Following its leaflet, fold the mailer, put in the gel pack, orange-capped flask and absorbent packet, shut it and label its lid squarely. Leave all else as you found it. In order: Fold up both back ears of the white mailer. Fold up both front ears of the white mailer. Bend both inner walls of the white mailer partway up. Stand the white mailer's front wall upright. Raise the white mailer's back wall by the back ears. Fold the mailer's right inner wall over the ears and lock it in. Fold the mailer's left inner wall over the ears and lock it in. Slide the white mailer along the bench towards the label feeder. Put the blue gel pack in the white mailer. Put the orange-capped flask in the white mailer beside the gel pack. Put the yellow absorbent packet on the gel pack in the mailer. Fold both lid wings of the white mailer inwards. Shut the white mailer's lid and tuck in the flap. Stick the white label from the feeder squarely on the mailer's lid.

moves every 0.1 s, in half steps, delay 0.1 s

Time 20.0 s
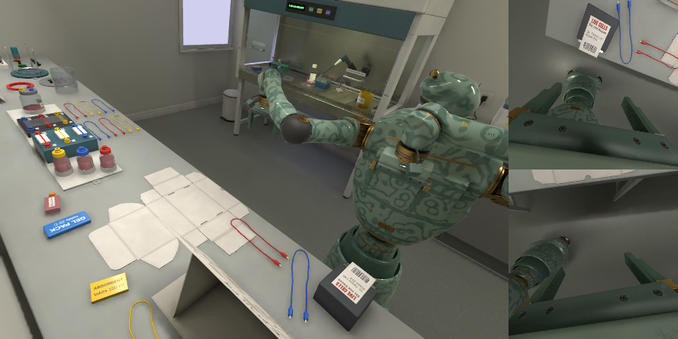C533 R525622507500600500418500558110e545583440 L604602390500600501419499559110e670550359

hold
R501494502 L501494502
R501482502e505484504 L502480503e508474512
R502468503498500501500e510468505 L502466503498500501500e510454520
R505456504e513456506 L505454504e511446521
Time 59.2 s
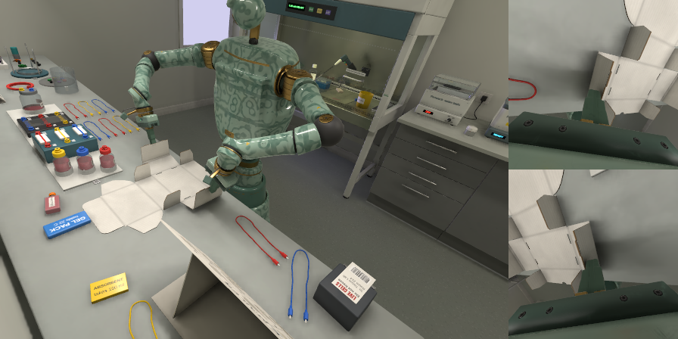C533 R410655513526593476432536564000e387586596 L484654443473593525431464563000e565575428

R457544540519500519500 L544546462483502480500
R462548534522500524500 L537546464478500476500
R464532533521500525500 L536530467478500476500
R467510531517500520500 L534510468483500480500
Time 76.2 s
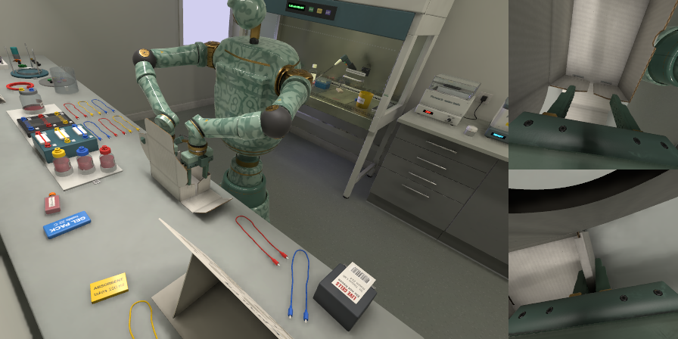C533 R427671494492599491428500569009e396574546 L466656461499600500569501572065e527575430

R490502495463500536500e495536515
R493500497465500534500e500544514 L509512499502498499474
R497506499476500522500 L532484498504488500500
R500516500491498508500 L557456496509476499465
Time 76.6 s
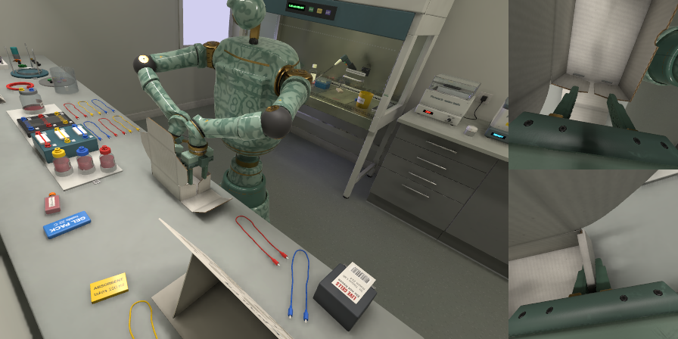C533 R425671492470590469428500570010e396580549 L468656460499600501568500573040e527575430

R502522503 L569452482514458500500
R502524503 L567472464522442500491
L552488459528432499500
L537496464531428499491
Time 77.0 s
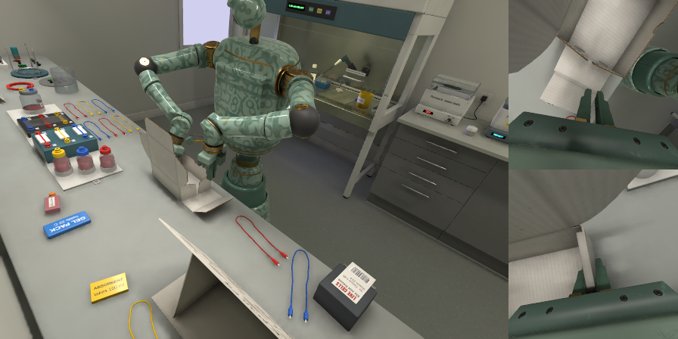C533 R425672492468589468428500570010e396583549 L481648455496599513539490592009e545570426

R499514503 L528500465529426500500
R499510503 L526504459529426500500
L529516438529428500500
L533532422528430499500
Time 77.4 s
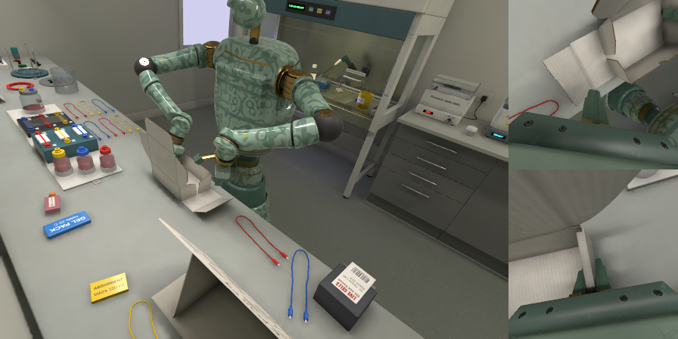C533 R425672492468589468428500570009e396583549 L488648446483594530485468594000e563571427

L527548423526432500500
L516560437524436501500
L502564470517450501500e502526503
L489560502510468501500e488526500
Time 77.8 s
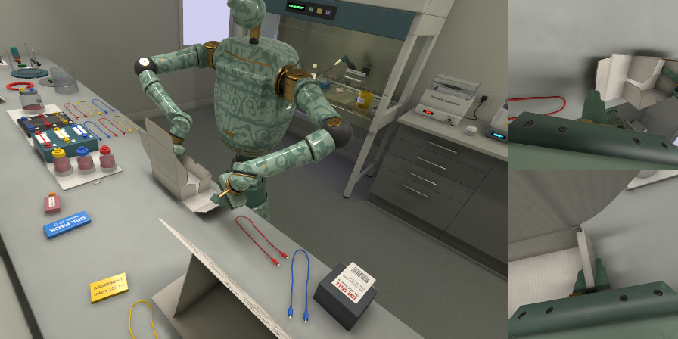C533 R425672492468589468428500569009e396583549 L493659431467587536444451567000e572577430

L488538510504486500500e487516499
L494514506500496500500
hold
L500500500
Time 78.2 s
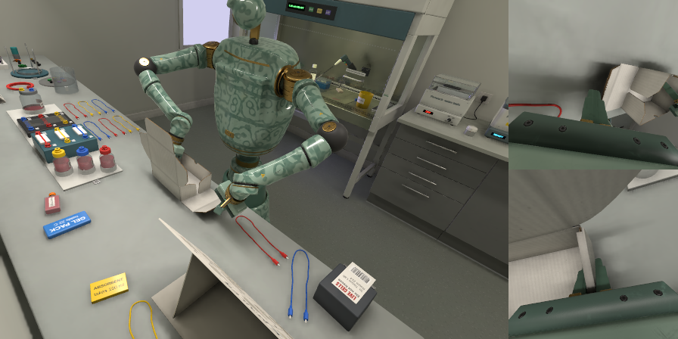C533 R425672492468589468428500569009e396583549 L491666432463586535438449559000e570580430

hold
hold
hold
L488494508501502502500
L476484515
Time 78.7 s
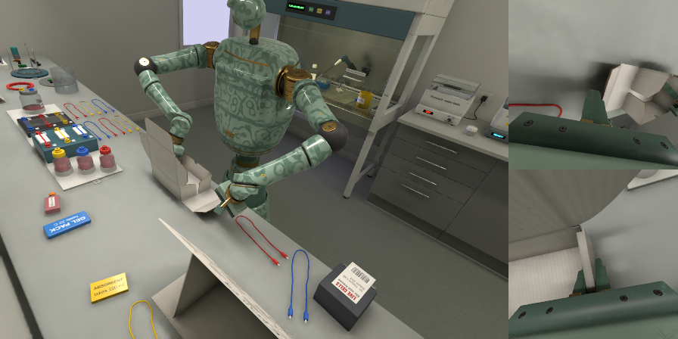C533 R425672492468589468428500569009e396583549 L491666432463586535438449560000e570580430

L465464527505502504500
L460448538511500510500
L458460542514500515500
L458484539517500520514
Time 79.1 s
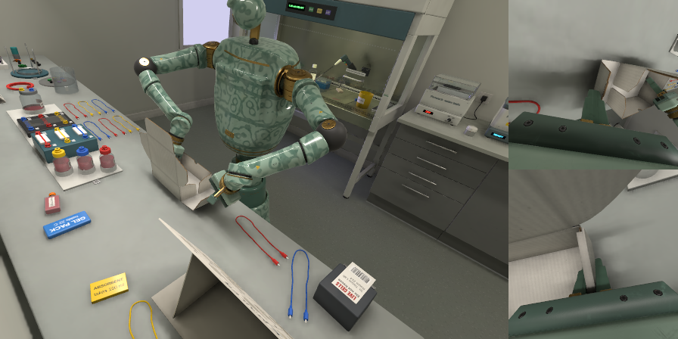C533 R425672492469589468428500569009e396583549 L483658439459582540441443557000e568579429

L467510533521500522500
L474528526523500521539
L478534521519500519500
L480532520514500515529
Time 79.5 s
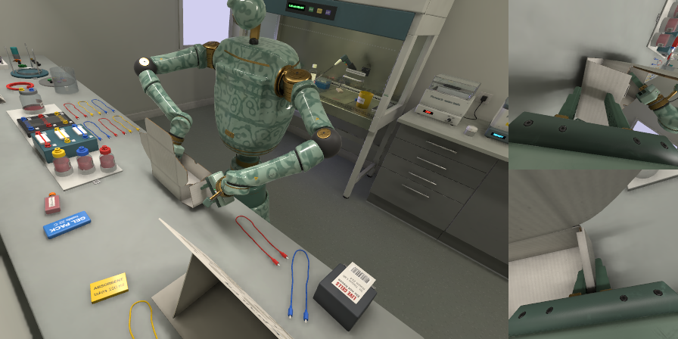C533 R425672492468589468428500569009e396583549 L476661445448568551451427547048e567586430

L481518519507500507500
L481502519501500502490
L480486520496500498500
L476476522494500494496
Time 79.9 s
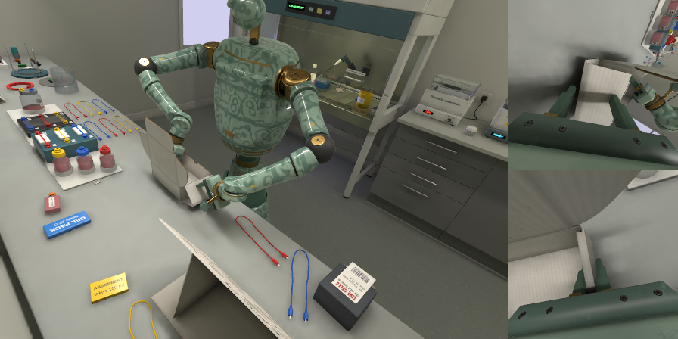C533 R425672492468589468428500569009e396583549 L472663449444563554455422544062e564592431

L473472525490500488500
L471474528484500482500
L469474530481500481500
L466476529482500483505
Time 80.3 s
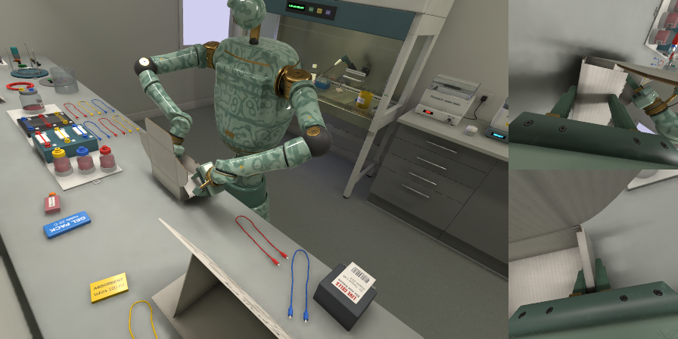C533 R425672492468589468428500569009e396583549 L467657455451573548448432551059e559585429

L466484529483500480500
L470492527479500478507e417444497
L477504520481500481500e427454502
L486512511486500485500
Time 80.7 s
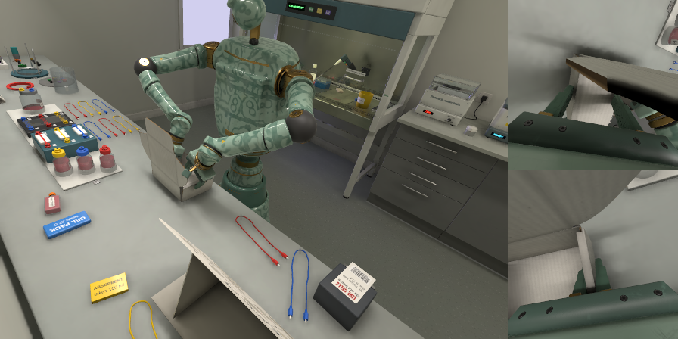C533 R425672492469589468428500569009e396583549 L460655461463585536439448560071e544574427

L492518505487500487500
L493522504486500485497
L498530501481500481500
L502538496476500477489e440496518
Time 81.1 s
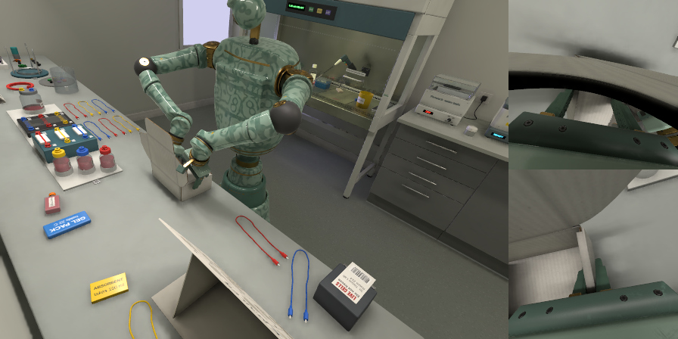C533 R425672492468589468428500569009e396583549 L459659463473593527434462565068e533569428

L508538490470500479500e447508518
R501510502 L510536489466500481484e454512518
L511536488466498484500e455516519
L508538490468498487490e460524519
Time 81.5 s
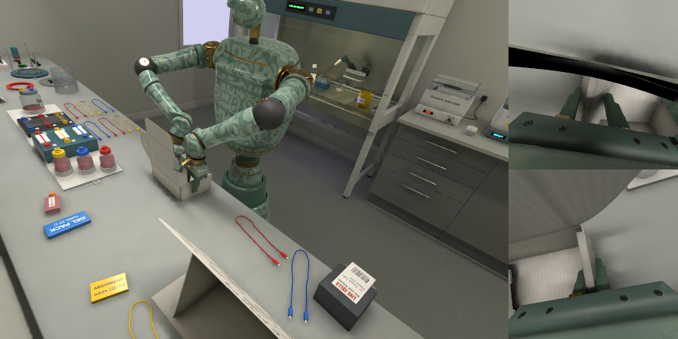C533 R425672492468589468428500569009e396583549 L460667461488599504430488570042e521570432

L507528493481498493487
L506518494493500497468
L507514493499500498500
L509514492
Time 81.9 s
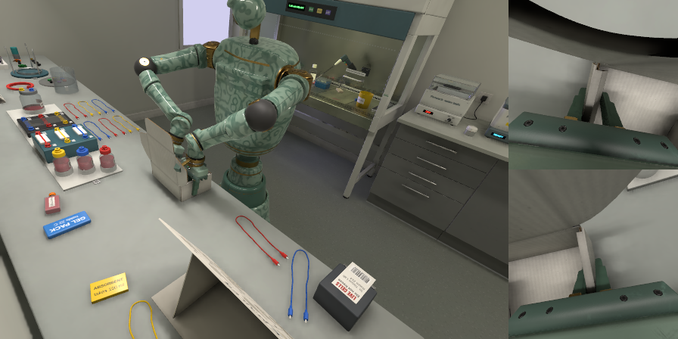C533 R425672492468589468428500569009e396583549 L461671460491599493429498570026e516573435

hold
hold
L508514495e497510502
L505514497e503518501
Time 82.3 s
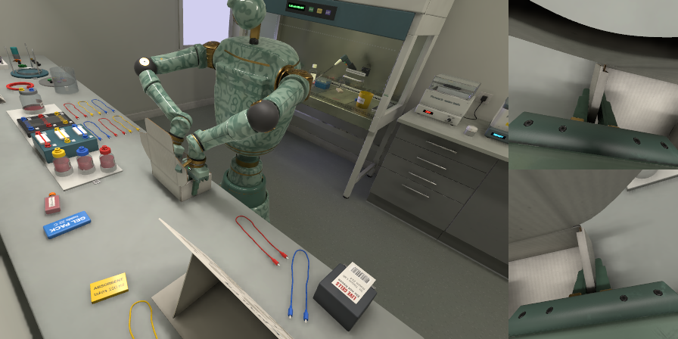C533 R425672493468589468428500570009e396583549 L463671458491599493428499570009e518573434

hold
hold
hold
L498508497486500511507
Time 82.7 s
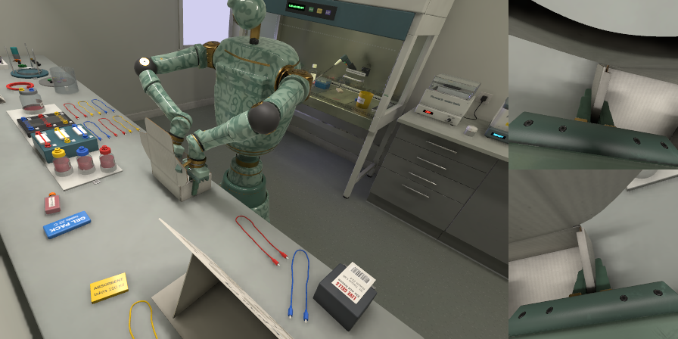C533 R425672493468589468428500570009e396583549 L463671458492599492429500570009e518574434

L496504493471500526500e514520496
L495500492463500536500e527542494
L497500495465500534500e522546498
L497506499478502521500
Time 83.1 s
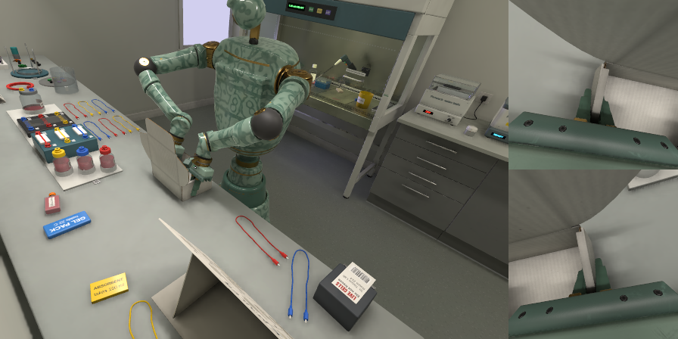C533 R426672492469589467427500568009e396583549 L462670457474593473428500569010e521578433

L500516504
L502522506499502503500
L502524506
hold
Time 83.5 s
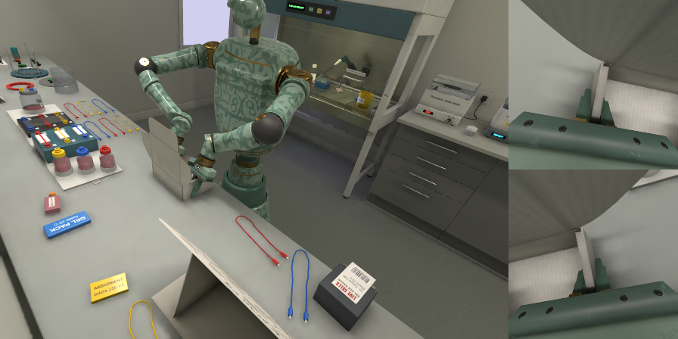C533 R426672492469589467427500568009e396583549 L462671456469589467427500569010e522582433

hold
hold
R501502483498498501500 L509506492500500500500
R503496465498494501500 L516498477500496500500
R507494445499492503500 L523496461500492500500
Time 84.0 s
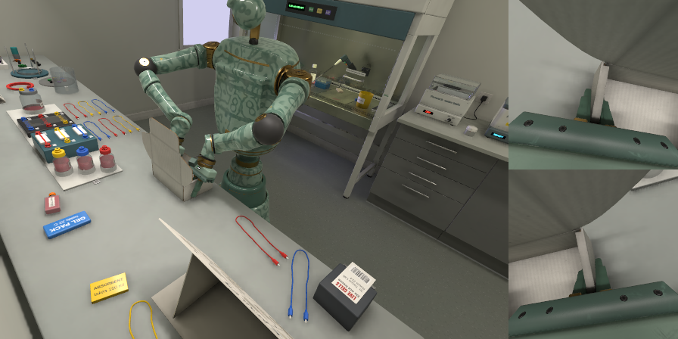C533 R426672491470589467426500567009e396583549 L463671455469589467427500568009e523582433

R511496436501490502500 L528496455500490500500
R513498427500488500500e531496459 L533498452502488499500e552504488
R514498422500488500500 L534498449502488499500e556506487
R515498416498486501500 L537500443500486500500
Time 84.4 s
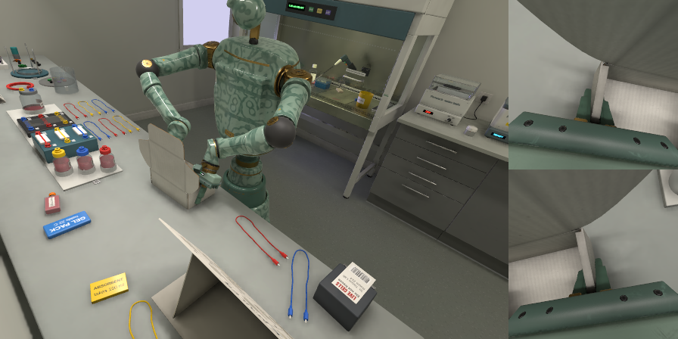C533 R429672476473589464420500559009e401582541 L468671444472589464420500561009e532582430

R517500413498486501500 L537500440500484500500
R516498411500486500500 L537498440502484499500
R517498413500486500500 L537498443502484499500
R517500415498486501500 L535500444501486497500
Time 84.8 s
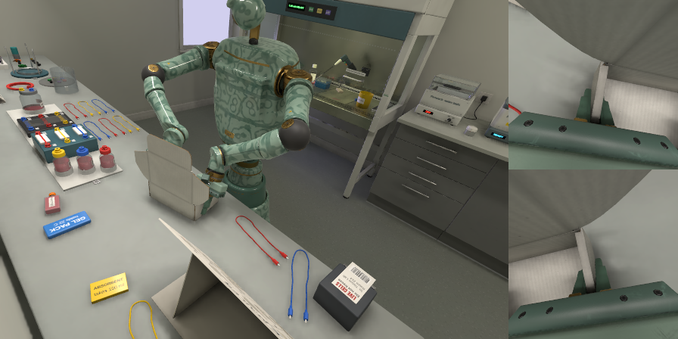C533 R432671456478590461413500549010e409584532 L476671431476589461413499550010e542581428

R515500421498488501500e558514460 L535500447501486497500e527486497
R513498425498488501500 L531498452500486500500e522486498
R511498433499490503500 L527498457500488500500
R510500446499492503500 L524498463502490499500
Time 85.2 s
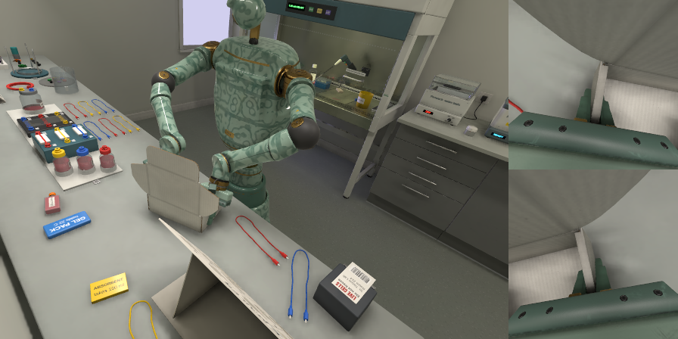C533 R436672439483590459407500538010e422587523 L482671419481589458408499540010e548579427

R508500457498494501500 L519498471502492499500
R503500475 L512498485
R497498492499502503527 L503498498500500500527
hold
